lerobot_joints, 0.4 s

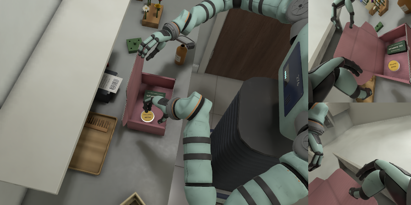R joints 49 52 -45 108 43 -4 27, 551 -43 286, 46 69 -56, 36 42 83, 30, tips 13 18 104, 18 60 105, 3 61 105. L joints 58 55 -50 128 66 -94 66, 481 128 209, 23 18 -96, -81 58 -8, 42, tips 13 -11 105, 18 -66 105, 4 -66 105. Torso joints 236. Base. Camera 444 496 982, 5 -47 -88, -98 -21 5
{"right_j1.pos": 48.8, "right_j2.pos": 52.1, "right_j3.pos": -45.0, "right_j4.pos": 107.7, "right_j5.pos": 43.0, "right_j6.pos": -3.9, "right_j7.pos": 27.4, "right_grip.pos": 37, "right_thumb_x.pos": 12.8, "right_thumb_y.pos": 18.2, "right_thumb_z.pos": 104.2, "right_index_x.pos": 17.8, "right_index_y.pos": 60.4, "right_index_z.pos": 105.1, "right_middle_x.pos": 3.3, "right_middle_y.pos": 60.5, "right_middle_z.pos": 105.1, "left_j1.pos": 58.0, "left_j2.pos": 55.2, "left_j3.pos": -49.6, "left_j4.pos": 127.8, "left_j5.pos": 65.8, "left_j6.pos": -94.4, "left_j7.pos": 65.9, "left_grip.pos": 52, "left_thumb_x.pos": 12.6, "left_thumb_y.pos": -11.4, "left_thumb_z.pos": 104.5, "left_index_x.pos": 17.7, "left_index_y.pos": -65.6, "left_index_z.pos": 105.2, "left_middle_x.pos": 3.7, "left_middle_y.pos": -66.0, "left_middle_z.pos": 105.3, "t1.pos": 236.3, "forward.pos": 0.0, "left.pos": 0.0, "turn_left.pos": 0.0}

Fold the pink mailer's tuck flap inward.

{"right_j1.pos": 48.5, "right_j2.pos": 37.5, "right_j3.pos": -30.8, "right_j4.pos": 113.7, "right_j5.pos": 39.8, "right_j6.pos": -55.2, "right_j7.pos": 59.7, "right_grip.pos": 19, "right_thumb_x.pos": 13.2, "right_thumb_y.pos": 25.1, "right_thumb_z.pos": 102.9, "right_index_x.pos": 17.8, "right_index_y.pos": 55.7, "right_index_z.pos": 104.1, "right_middle_x.pos": 3.3, "right_middle_y.pos": 57.2, "right_middle_z.pos": 104.5, "left_j1.pos": 43.2, "left_j2.pos": 48.8, "left_j3.pos": -49.2, "left_j4.pos": 129.8, "left_j5.pos": 49.9, "left_j6.pos": -90.0, "left_j7.pos": 86.9, "left_grip.pos": 31, "left_thumb_x.pos": 12.6, "left_thumb_y.pos": -20.3, "left_thumb_z.pos": 104.5, "left_index_x.pos": 17.7, "left_index_y.pos": -56.5, "left_index_z.pos": 105.3, "left_middle_x.pos": 3.7, "left_middle_y.pos": -56.9, "left_middle_z.pos": 105.4, "t1.pos": 236.3, "forward.pos": 0.0, "left.pos": 0.0, "turn_left.pos": 0.0}
